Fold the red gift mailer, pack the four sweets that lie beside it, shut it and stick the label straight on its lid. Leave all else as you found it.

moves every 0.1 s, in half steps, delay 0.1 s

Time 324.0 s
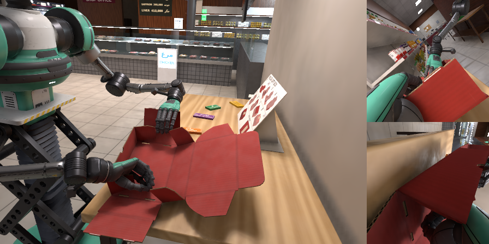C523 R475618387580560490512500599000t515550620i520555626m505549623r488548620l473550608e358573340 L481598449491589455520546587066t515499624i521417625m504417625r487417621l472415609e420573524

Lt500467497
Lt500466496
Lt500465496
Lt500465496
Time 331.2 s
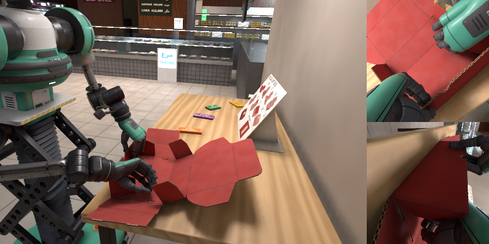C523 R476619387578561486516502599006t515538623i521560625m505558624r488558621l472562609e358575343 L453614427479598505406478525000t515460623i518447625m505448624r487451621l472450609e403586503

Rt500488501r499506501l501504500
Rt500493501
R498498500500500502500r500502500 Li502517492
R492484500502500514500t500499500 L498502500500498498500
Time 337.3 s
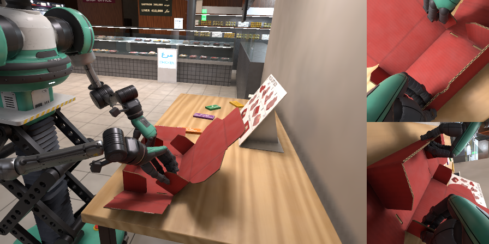C523 R489610389563577493511500599000t514539623i522551624m504552624r487552622l472551609e381575346 L462615435477597506407476527000t516462624i522449624m504451623r487454620l472450609e406585508

R470528500497500466500
R472532500496500468500t507528486r501493497
R474534500496502468500
R478532500498502474500
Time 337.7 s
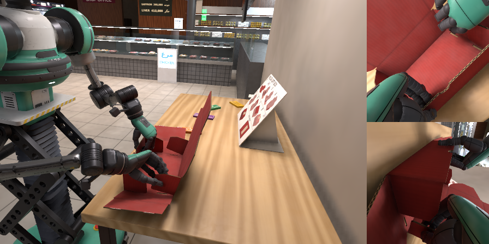C523 R484613389581558492510500600000t514539623i522551624m504552624r487551622l472551609e367577346 L462615435477597506407476527000t516462624i522449624m504451623r487454620l472450609e406585508

R484530498498502482500
hold
Rt505529486i497487494r501495498
R494522498500498498500
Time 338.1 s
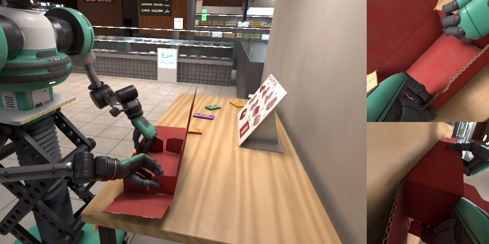C523 R483615389587549490512500599000t514539623i522551624m504552624r487552622l472551609e361577346 L462615435477597506407476527000t516462624i522449624m504451623r487454620l472450609e406585508

hold
R494520498
hold
L500516498t502476490i498510496m500503499r501501500
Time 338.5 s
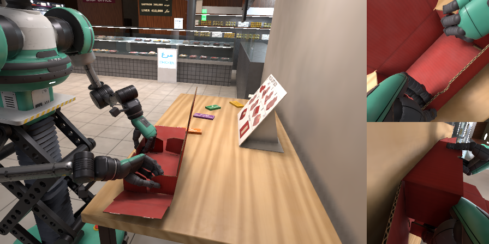C523 R483615389586550490512500599000t512539623i517551624m504552624r487553622l472551609e361577346 L462615435477597506407476527000t516462624i522449624m504451623r487454620l472450609e406585508

L500508498t500492498i499503499m500501500r500501500
L502500498t500501500i501500500m500499500r500499500
L502498498t500501500i501499500l500498500
Lt500501500i501498500m500498500r500498500l500497500
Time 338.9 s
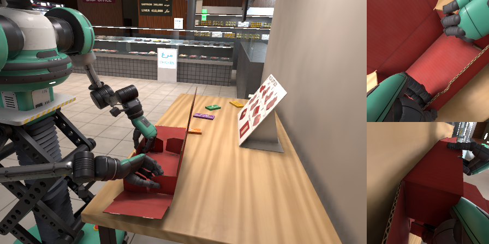C523 R483615389586551489512500599000t511539623i517551624m504552624r487553622l472551609e361577346 L462615435476597507407475527000t517464625i522448624m504450623r488454620l472450609e406585508

Lt500501500i500498500m500497500r500497500l500496500
L500496498t500505500i500494500m500492501r499493500l500494500
L500478498t499510499i500487500m500488501r500485501l500488500
L502456498t499510500i500486501m500487502r500482501l500485501
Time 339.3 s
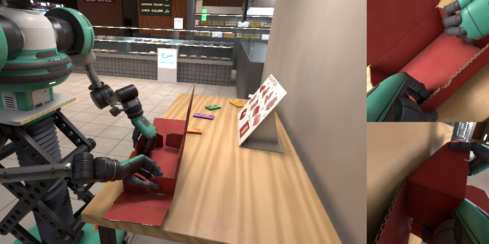C523 R482615389586550490511500599000t512539623i517552624m504551624r487550621l472551609e361577345 L462614435476597507407475527009t517468624i522443624m504444623r487448620l472444609e406585507

L502446498t499507500m500489501
L502446502498504498500t499498500i499501500m500498501r500497501l500497500
L506452522492520488500i499503500r500501501
L511458542486538476500
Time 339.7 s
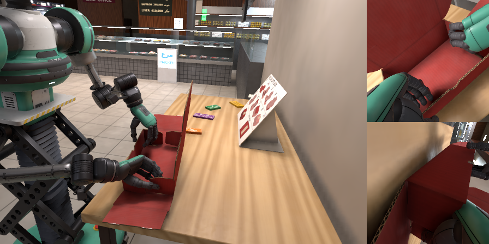C523 R482616389586550491511500599000t512539623i517552625m504551624r487549621l472551609e360576345 L462603436478597506407477530025t515474624i521434625m504434625r487434621l472432609e409584506

L511460554484546468500
Ri503484493 L511462558482548468500
L517470566482550472500e462444627
L525482576482552478500
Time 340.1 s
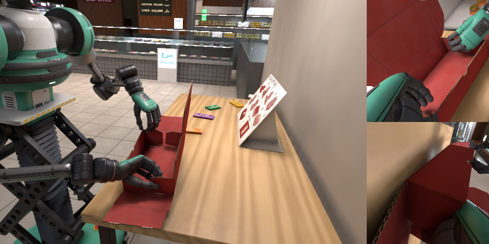C523 R482616389586550491511500599000t512539623i517552625m504551624r487549621l472551609e361576345 L465594447501600497420502560021t515472624i521435625m504435625r487435622l472432609e404579526

L531496586480552484500
L537506595480552488500e469414592
L544510601480552490500e481436558
L548510603480552492500e494466528
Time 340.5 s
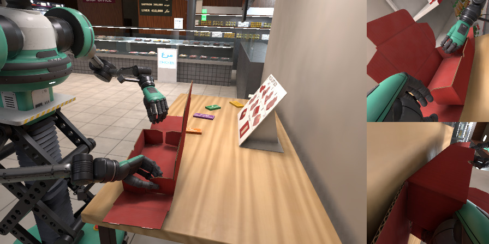C523 R482616389586550491511500599000t512539623i517552625m504551624r487549621l472551609e361576345 L472593465509598482450520584021t515471624i521435625m504435625r487435622l472432609e397562550

L548512605480554492500e512496502
L548512603480554490500
L539530589476548492500
L531552572474540498500
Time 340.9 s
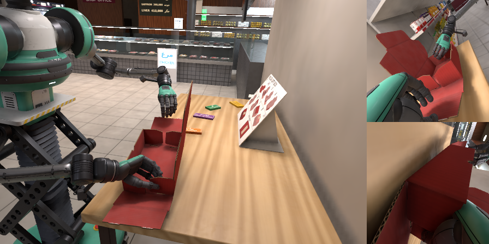C523 R482616389586550490511500599000t512539623i517552625m504551624r487549621l472551609e361576345 L481595486506593464487536592021t515471624i521435625m504435625r487435622l472432609e399559552

Rt505528486 L527570560474534502500
L525572552476530502500
L515552534484522502500
L506524512494510502500
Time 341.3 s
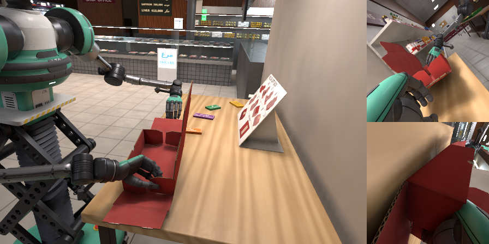C523 R482616389586550490511500599000t512539623i517552625m504551624r487549621l472551609e360576345 L486608498496584446508554584021t515471624i521435625m504435625r487435622l472432609e412565542

Rt507528486i503485493r501497499 L500508500
hold
hold
hold
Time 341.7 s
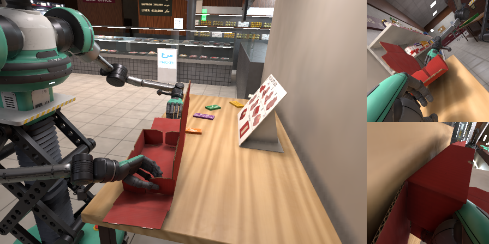C523 R482615389586549490511500599000t514539623i522552625m504551623r488549621l472551609e360576345 L486610499494584445510555583021t515471624i521435625m504435625r487435622l472432609e415565540

hold
L502502500
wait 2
R498514506 L502502498
R498514508t504528486i498484492
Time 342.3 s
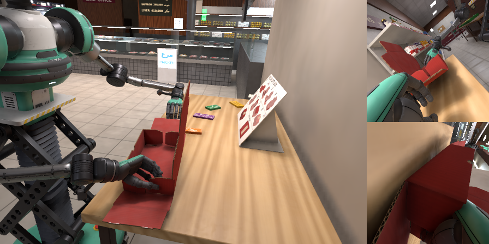C523 R482615389587549490511500599000t514539623i522552625m504551623r488549621l472551609e360576345 L486610499494584446510555583021t515471624i521435625m504435625r487435622l472432609e415565540

R500514510
R500514508
R498514506i503486494r501496498
hold
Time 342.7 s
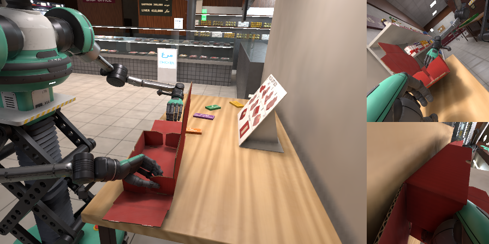C523 R482615390586549490511500599000t513539623i517552624m504551624r488549621l472551609e361577346 L486610499494584446510555583021t515471624i521435625m504435625r487435622l472432609e415565539

R498514504
hold
Ri500484493 L502502498
L500512484
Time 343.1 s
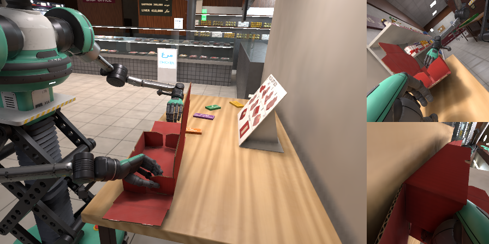C523 R482615390586549490511500599000t513540623i519552625m504551624r488549621l472551609e361577346 L486610499494584446510555583021t515471624i521435625m504435625r487435622l472432609e415565539

L498522470
R498514504496500496500 L497518462
R498514506492500496500 L497508464t500502500i500498500m500497500r500497500l500498500
R500516508490498496500 L498500470m500496500
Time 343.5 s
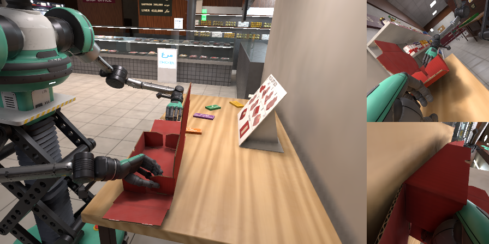C523 R482615390586549490511501599000t513540623i519552625m504551624r488549621l472551609e360577347 L485613494494584446510555583021t515471624i521435625m504436625r487435622l472432609e415567538

R500516508490498496500 L498494476t500503500i500497500m500495500r500497500l500497500
R498516506492498496500r500497498 L500486478t500504500i500497500m500494500r500497500l500496500
R500516504492498496500 L500478478i500497500m501495500
R500516502494500496500 L500474478
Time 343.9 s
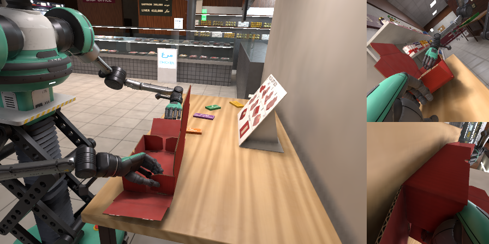C523 R482616392586549487511508599000t513540623i519552625m504551624r488549621l472551609e360579349 L485612489494584446509555583028t515475624i521432625m504430625r487431622l472429609e414568537

L500476480
L500484488
Lm500500501
Lm499501500
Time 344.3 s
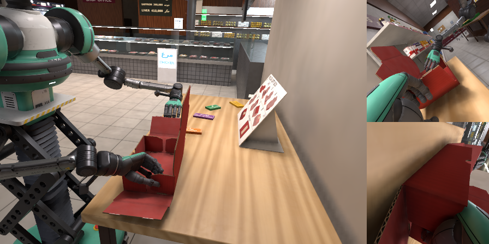C523 R482616392586549485511510599000t513540623i519553625m504551624r488549621l472551609e360580351 L484607485494584446510555583032t515476624i521430625m505428625r487430622l472427609e413568538

hold
L502498494t500504500i500496500m499497500r500496500l500497500
L500484478502500500500l500496500
L495468460m500496500
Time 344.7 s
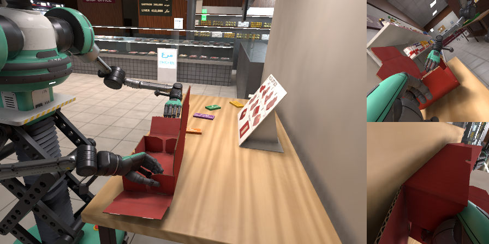C523 R482616392586549485511510599000t513540623i519553625m504551624r488549621l472551609e360580351 L484607485494584446510555583033t515477624i521429625m504428625r487429622l472427609e412568538

L495462450504500500500t500505500i500495500m500493500r500495500l500495500e496494508
L495464446504500500500t500503500i500497500m501495500r500497500l500497500
L497470444506500498500t500507500i500493500m501490500r500493500l501495500
L499476440508500498500t501507500i500494500m501490499r500494500l501495500
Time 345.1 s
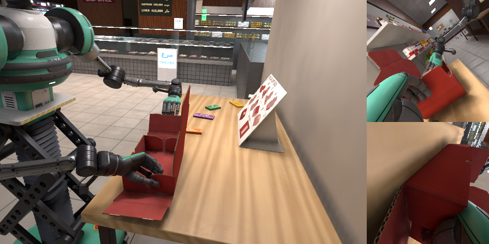C523 R482616392586549485511510599000t513540623i519553625m504551624r488549621l472551609e360580351 L483600476494585448510552585045t514483624i521423625m504422625r487423622l472421609e412567539

L501480440508500500500r500495500l500496500
L499486438506500500500m500495500l499497500
L497496436t500501500
L495504438m499499501l500499500
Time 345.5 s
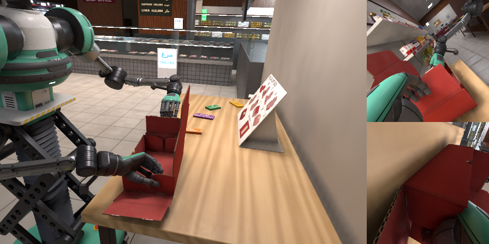C523 R482616392586549485511510599000t513540623i519553625m504551624r488549621l472551609e360580351 L483596463495588453510547587059t515489624i521418625m505413625r487417622l473416609e415568536

L495516442m499501500
L497524448
L497520466m500500501
Lm500501501
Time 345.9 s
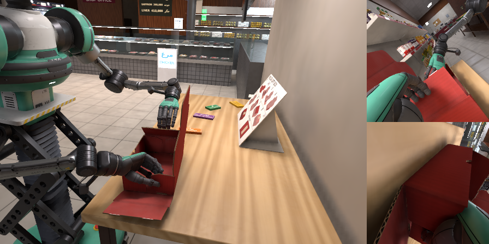C523 R482616392586549485511510599000t513540623i519553625m504551624r488549621l472551609e360580351 L481598451495588453510547588058t515490624i521419625m504415625r487417622l473415609e416571531

Li500498500
hold
L502506496502500500500t500497500i500502500m500502500r500502500l500503500
L506526482512500498500t500496500m500501500
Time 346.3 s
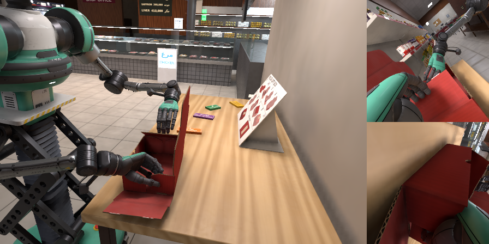C523 R482616392586549485512511599000t513540623i519553625m504551624r488549621l472551609e360580351 L481599450495588453510548587058t515490624i521417625m504416625r487417622l473415609e416572530

L510546470524500498500t500489500i500506500m500503500r500504500l500504500
L510538474530500498500t501480497i500510499m500506499
L506520488532500495500t501478496i500512499m500508499r500505500l500504500
L502510492532500496500t501483497i500509499m500505499r500504500l500504500
